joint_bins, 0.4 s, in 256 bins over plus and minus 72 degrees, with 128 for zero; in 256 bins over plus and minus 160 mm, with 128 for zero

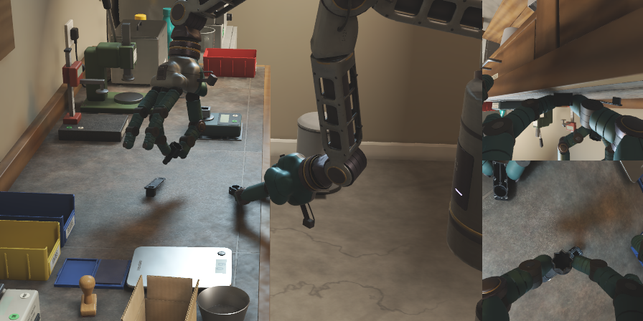R joints -15 73 -50 63 62 66 -88, 882 -135 119, 7 44 -89, 63 67 38, 30, tips 0 -31 231, 37 124 232, 0 27 234, -37 124 232. L joints 0 70 -7 120 146 59 68, 681 -73 21, 62 -60 -50, 70 71 2, 19, tips 0 26 231, 37 -125 232, 0 -21 233, -37 -124 232. Torso joints 231. Camera 656 1803 910, 2 -92 -39, -100 -3 2

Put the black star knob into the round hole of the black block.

140 131 130 116 129 158 165 19 128 128 128 128 128 128 128 128 128 128 128 128 128 128 128 128 128 128 128 5 128 128 128 128 128 128 128 128 128 128 128 128 128
